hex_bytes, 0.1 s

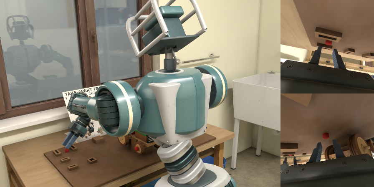R -108 590 1424, -12 71 -69, 99 1 -16, 34. L -398 590 1310, -58 71 -41, 58 0 -81, 34. Base. Camera 640, -1 25 97, 100 4 0

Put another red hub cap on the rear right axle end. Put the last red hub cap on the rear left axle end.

8377FA836800800800B0D82B80182F800800800B0D800800800
